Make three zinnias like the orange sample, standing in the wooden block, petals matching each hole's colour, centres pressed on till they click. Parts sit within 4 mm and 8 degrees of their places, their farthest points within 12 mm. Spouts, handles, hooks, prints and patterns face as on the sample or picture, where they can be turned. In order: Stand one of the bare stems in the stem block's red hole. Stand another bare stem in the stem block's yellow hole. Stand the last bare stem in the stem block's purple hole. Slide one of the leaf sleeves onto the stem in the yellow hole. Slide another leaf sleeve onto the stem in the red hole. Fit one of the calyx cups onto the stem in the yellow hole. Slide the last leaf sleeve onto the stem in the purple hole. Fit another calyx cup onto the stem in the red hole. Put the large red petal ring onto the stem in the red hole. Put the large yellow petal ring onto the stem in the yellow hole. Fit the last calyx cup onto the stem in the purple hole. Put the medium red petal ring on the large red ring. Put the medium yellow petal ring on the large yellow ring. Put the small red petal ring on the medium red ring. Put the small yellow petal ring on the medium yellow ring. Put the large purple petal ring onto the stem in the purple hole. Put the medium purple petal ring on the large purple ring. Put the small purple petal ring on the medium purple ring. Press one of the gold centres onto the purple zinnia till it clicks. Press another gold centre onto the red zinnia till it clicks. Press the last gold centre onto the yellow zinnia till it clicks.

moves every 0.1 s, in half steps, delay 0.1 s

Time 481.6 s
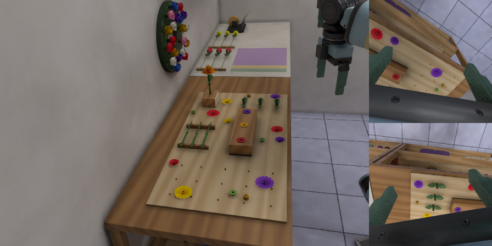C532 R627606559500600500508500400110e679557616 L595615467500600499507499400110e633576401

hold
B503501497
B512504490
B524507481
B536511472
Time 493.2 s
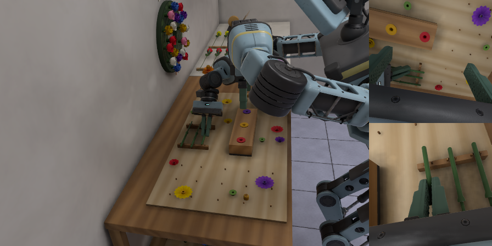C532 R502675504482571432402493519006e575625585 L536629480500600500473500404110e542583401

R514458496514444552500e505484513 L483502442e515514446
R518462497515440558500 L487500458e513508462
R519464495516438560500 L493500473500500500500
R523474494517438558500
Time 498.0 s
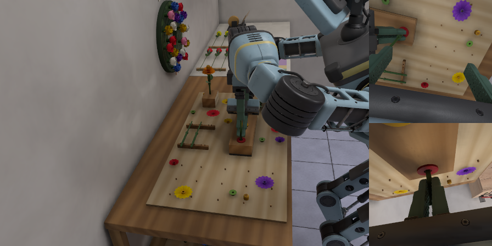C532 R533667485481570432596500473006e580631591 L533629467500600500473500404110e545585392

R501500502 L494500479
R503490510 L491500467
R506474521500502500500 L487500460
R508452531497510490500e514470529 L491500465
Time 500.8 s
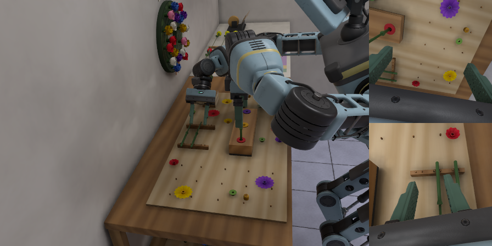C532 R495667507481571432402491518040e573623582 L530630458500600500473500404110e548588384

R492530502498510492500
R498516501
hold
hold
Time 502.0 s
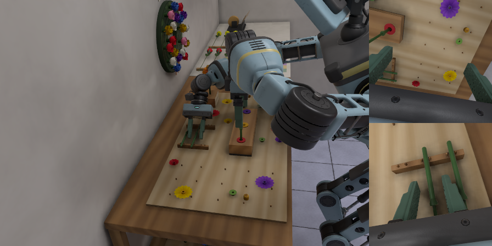C532 R492681507481571432404500527022e572630576 L530629458500600500473500404110e548588384

hold
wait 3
R500500500500500500484
hold
hold
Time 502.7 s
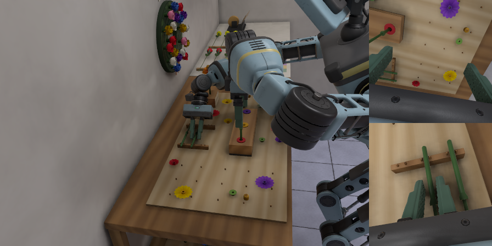C532 R492681507481571432404500527007e572630576 L530629458500600500473500404110e548588384

hold
hold
R500500500500500500497
hold
hold
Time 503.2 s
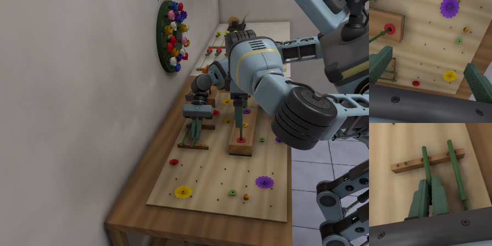C532 R492681507481571432404500527006e572630576 L530629458500600500473500404110e548588384

R500484500
R500468500501496504500
R502452501505482517500
R509444502508468531500
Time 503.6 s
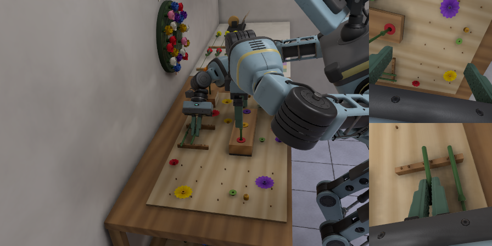C532 R493675507481571432402494521006e572628577 L530629458500600500473500404110e548588384

R520442505512454545500
R529448509514444552500e514478540
R536458511517440556500e519482542 L500500500
R540468512517438558500e521492542
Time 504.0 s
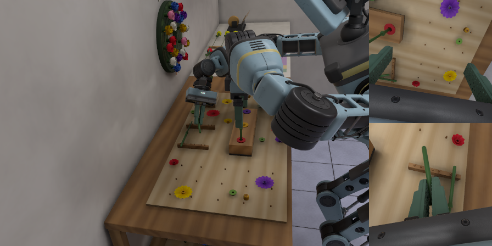C532 R499664509481571432411458481006e575623585 L530630458500600500473500404110e548588384

R542474512515438558500e523498541
R544480511515438558500
R542482512518436559500
R542486512518436559500
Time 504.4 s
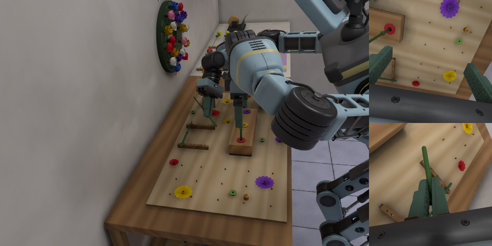C532 R508659511481571432457432441006e581623594 L530629458500600500473500404110e548588384

R545488513516436560500
R545490513515438558500e528504534
R545490513517438558500
R547490513518436559500
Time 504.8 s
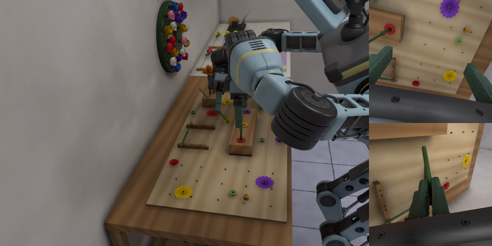C532 R518656514481571432522435427006e587625602 L530629458500600500473500404110e548588384

R549492514518436559500
R549494514515438558500
R551494514515440558500e533504531
R552496515517442556500
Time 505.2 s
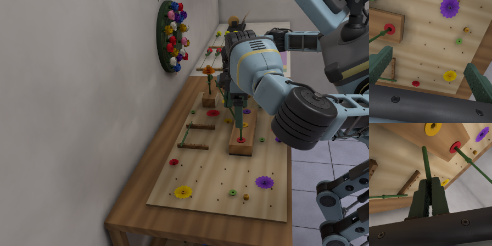C532 R529655517480570432576467444006e594627609 L530630458500600500473500404110e548589384

R549496514515450548500
R545496513510460537500
R532498510507472525500
R520500505504482515500
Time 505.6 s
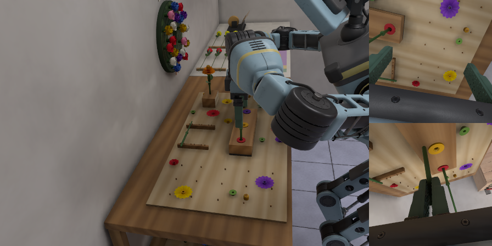C532 R538654520480570432595497469006e601628614 L530629458500600500473500404110e548589384

R511500501502492508500
hold
hold
hold
R499500488
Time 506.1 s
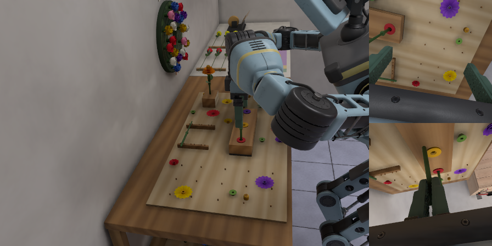C532 R540654521480570432596501473006e601628615 L530629458500600500473500404110e548589384

R500500475
R501502463
R499504457
R499504463e477494481
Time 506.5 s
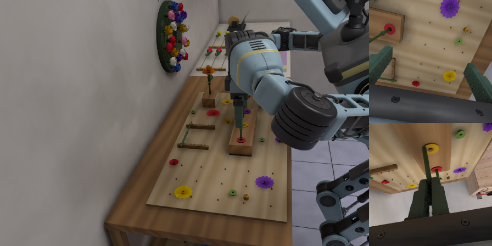C532 R540654514481570431596500473006e597629611 L530629458500600500473500404110e548589384

R500506475
R501508487
R500510494
R499510498
